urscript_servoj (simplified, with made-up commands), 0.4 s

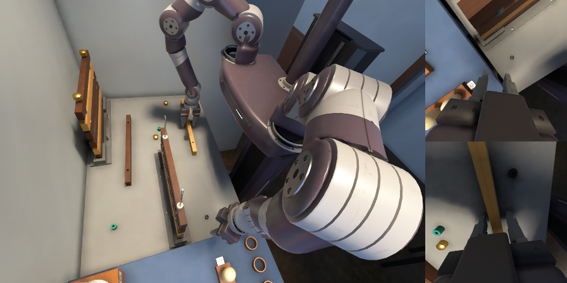R joints 27 61 67 80 0 -28 66, 195 -258 756, 1 0 -100, -100 6 -1, 44. L joints 48 57 20 126 -33 -27 -63, 246 311 890, 17 -17 -97, -71 -70 0, 35. Torso joints 859. Base. Camera 433 435 1522, -33 -55 -76, -93 30 19
right: servoj([0.4798, 1.0570, 1.1659, 1.3959, -0.0053, -0.4831, 1.1605])
right: rq_move(136)
left: servoj([0.8297, 0.9969, 0.3541, 2.2052, -0.5704, -0.4647, -1.1068])
left: rq_move(161)
set_torso([0.859])
set_base([0.000, 0.000, 0.0000])

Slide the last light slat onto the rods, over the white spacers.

right: servoj([0.4827, 1.0621, 1.1654, 1.3915, -0.0041, -0.4835, 1.1567])
right: rq_move(245)
set_base([0.000, 0.000, 0.0001])
